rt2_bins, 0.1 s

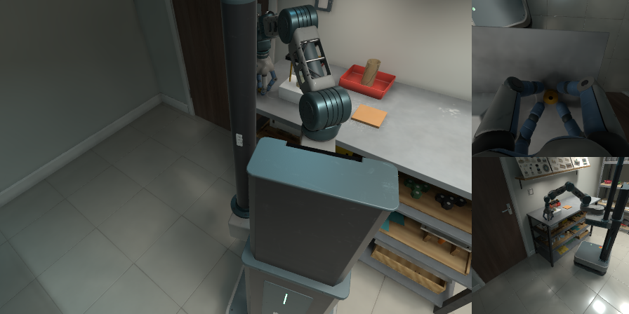R 591 319 879, 0 0 -100, 86 52 -1, 40, tips 0 -29 157, 30 0 157, 0 29 157, -30 0 157. Base. Camera -452 12 1564, 63 28 -73, 36 -93 -5

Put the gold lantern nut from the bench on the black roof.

0 128 128 128 128 128 128 197 128 132 128 124 128 128 128 123 128 133 128 128 128 128 128
